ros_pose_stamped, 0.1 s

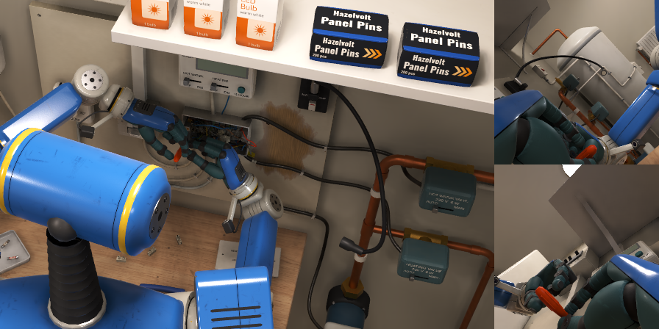R 632 -90 308, 25 95 19, -4 -19 98, 0, tips 17 36 125, 18 55 126, 6 45 63. L 599 -71 319, -7 -46 -88, 15 87 -47, 9, tips 15 -29 124, 16 -64 125, 6 -43 75. Camera -590 -215 1515, 70 0 -71, 6 -100 6
right_pose: {position: {x: 0.6320, y: -0.0905, z: 0.3076}, orientation: {x: 0.088, y: 0.629, z: 0.766, w: 0.095}}
right_gripper: {position: 0.0000}
right_thumb: {thumb_x: 0.0171, thumb_y: 0.0364, thumb_z: 0.1246}
right_index: {index_x: 0.0180, index_y: 0.0551, index_z: 0.1257}
right_middle: {middle_x: 0.0065, middle_y: 0.0448, middle_z: 0.0631}
left_pose: {position: {x: 0.5985, y: -0.0714, z: 0.3189}, orientation: {x: -0.080, y: -0.967, z: 0.240, w: 0.019}}
left_gripper: {position: 0.0091}
left_thumb: {thumb_x: 0.0152, thumb_y: -0.0293, thumb_z: 0.1243}
left_index: {index_x: 0.0157, index_y: -0.0635, index_z: 0.1253}
left_middle: {middle_x: 0.0060, middle_y: -0.0433, middle_z: 0.0746}

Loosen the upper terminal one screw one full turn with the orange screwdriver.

right_pose: {position: {x: 0.6341, y: -0.0913, z: 0.3066}, orientation: {x: 0.090, y: 0.630, z: 0.766, w: 0.095}}
right_thumb: {thumb_x: 0.0170, thumb_y: 0.0542, thumb_z: 0.1180}
right_index: {index_x: 0.0194, index_y: 0.0382, index_z: 0.1186}
right_middle: {middle_x: 0.0065, middle_y: 0.0448, middle_z: 0.0630}
left_pose: {position: {x: 0.6004, y: -0.0724, z: 0.3154}, orientation: {x: -0.080, y: -0.968, z: 0.239, w: 0.018}}
left_gripper: {position: 0.0094}
left_thumb: {thumb_x: 0.0154, thumb_y: -0.0290, thumb_z: 0.1244}
left_index: {index_x: 0.0155, index_y: -0.0640, index_z: 0.1253}
left_middle: {middle_x: 0.0060, middle_y: -0.0432, middle_z: 0.0747}
